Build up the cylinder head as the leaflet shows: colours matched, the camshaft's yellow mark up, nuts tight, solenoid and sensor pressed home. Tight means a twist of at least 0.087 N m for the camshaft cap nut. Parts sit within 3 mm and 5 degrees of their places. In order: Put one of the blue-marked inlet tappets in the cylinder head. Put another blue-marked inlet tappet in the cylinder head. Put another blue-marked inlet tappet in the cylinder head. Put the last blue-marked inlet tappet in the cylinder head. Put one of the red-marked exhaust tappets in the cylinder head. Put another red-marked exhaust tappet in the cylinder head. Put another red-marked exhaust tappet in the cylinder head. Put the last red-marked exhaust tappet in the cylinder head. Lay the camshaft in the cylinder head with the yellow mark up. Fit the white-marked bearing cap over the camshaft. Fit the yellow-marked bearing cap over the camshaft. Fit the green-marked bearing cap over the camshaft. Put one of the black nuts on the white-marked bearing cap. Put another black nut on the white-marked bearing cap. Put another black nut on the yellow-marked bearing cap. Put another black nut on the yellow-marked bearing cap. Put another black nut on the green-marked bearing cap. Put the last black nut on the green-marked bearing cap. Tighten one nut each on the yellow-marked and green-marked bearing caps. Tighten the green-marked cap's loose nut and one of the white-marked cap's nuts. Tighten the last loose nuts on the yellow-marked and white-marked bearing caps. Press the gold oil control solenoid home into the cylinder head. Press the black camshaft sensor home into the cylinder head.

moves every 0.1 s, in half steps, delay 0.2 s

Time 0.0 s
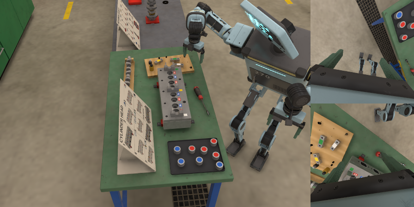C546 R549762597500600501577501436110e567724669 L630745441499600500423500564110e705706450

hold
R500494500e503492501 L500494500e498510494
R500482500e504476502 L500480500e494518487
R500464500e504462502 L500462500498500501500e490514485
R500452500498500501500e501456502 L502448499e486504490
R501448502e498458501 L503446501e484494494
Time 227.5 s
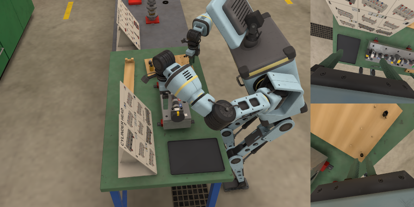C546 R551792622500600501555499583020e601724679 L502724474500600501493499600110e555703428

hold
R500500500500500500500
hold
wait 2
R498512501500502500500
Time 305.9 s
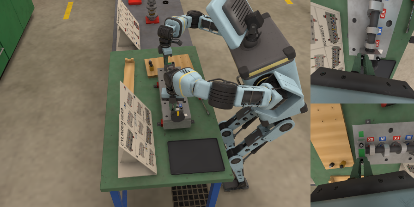C546 R507765593500600500524500403009e553727652 L513766496499600500600501492009e557685438

R498500501500618500500 L500500500500616500500
R499500503502620499500 L500500500500618500500
R499500503500618500500 L500500500500616500500
R499500503500620500500e501496502 L498500501500618500500e496518493
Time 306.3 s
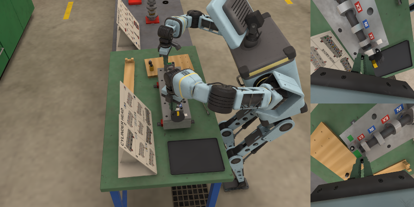C546 R507765592500600500459500409009e553726652 L513766496499600500573501432009e556689435

R499500503500620500500 L498500501500618500500
R499500503499620498500 L498500501498620501500
R501500504499620498500 L498500501498618501500
R501500504502620499500e501496502 L498500501500616500500e497514495
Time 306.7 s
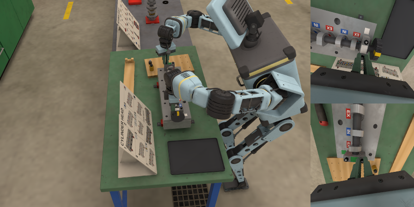C546 R507765592500600500404500472009e553726652 L513766496500600501496501400009e555694433

R502500503502620499500 L498500501500618500500
R502498503501618497500 L498500501500618500500
R502498503501618497500 L498498501500618500500
R502498503501620497500 L499498503500616500500e498514497
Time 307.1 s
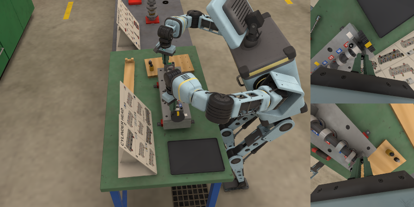C546 R506765592500600500417500556009e553726652 L513766496500600500420500440009e555698431

R502498503502620499500e502496503 L499498503500616500500
R504498502502618499500 L499498503500618500500
R504498502499620498500 L499498503500620500500
R503498501499618498500 L499498503500618500500e499510498
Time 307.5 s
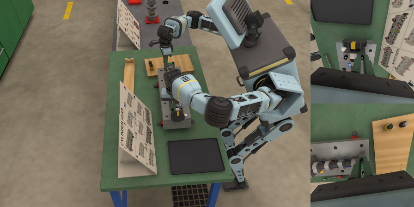C546 R506765592500600500490500599009e553727652 L513766496500600500402500521009e554701431

R503498501499618498500e501496502 L501498502500618500500
R503498501499620498500 L501498502500618500500
R503498501499618498500 L501498502500618500500
R503498501499618498500 L501498502500618500500
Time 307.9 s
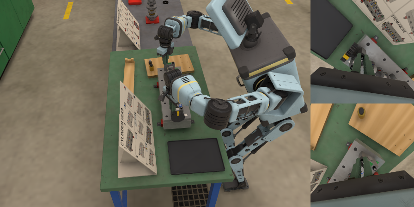C546 R506765593500600500562500579009e553727652 L513766496500600500445500583009e554704430

R502498499499618498500 L501498502500618500500e499508498
R502498499499592498500 L500498500500592500500
R502498499499546498500 L500498500500546500500
hold
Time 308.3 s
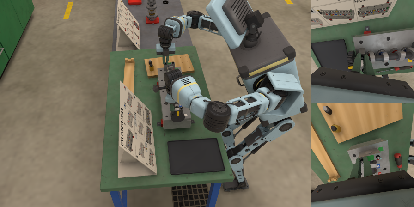C546 R507765593500600500600500492009e553727652 L513766496499600501538500592009e553707429

R500498500500502500500
hold
hold
hold
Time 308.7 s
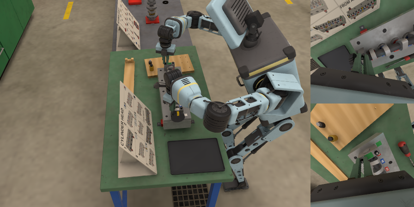C546 R507765593500600500596500472009e553727652 L513766496499600501556500583009e553707429

hold
R500496500 L500496500
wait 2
R500496500500500500510 L500496500500502500510
R500496500500500500509 L500496500500502500509
L502498499
hold
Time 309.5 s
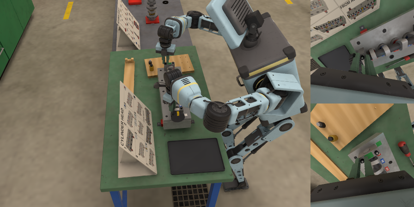C546 R506765593500600500596500472019e553727652 L512766496499600501557500582019e553707429

R502502499500474500500 L500502500500474500500
R502500499500428500500e500494500 L500500500500426500500
R500500500500394500500 L500500500500394500500
R498500501500384500500 L500500500500384500500e501488504
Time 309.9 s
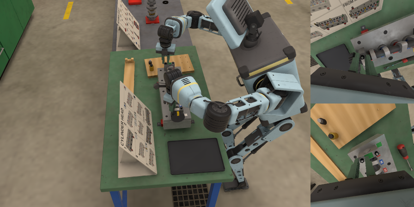C546 R507765593500600500598500479018e553727652 L513766496499600501551500586018e553707429

R500502500500382500500 L500502500500384500500
R500500500501384502500 L500500500500384500500e502484503
R500500500501382502500 L503500501500382500500
R500500500500382500500 L501498502501380502500
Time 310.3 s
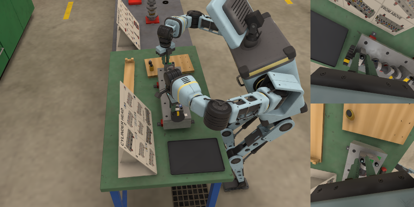C546 R507765593501600500575500566018e553726652 L513766496499600500462500592018e553705430

R500500500500382500500e501494502 L500498500501382502500e504484502
R500500500500380500500 L499500498502382499500
R500498500498382501500 L500500500502382499500
R500500500498384501500 L500500500500382500500e503480505
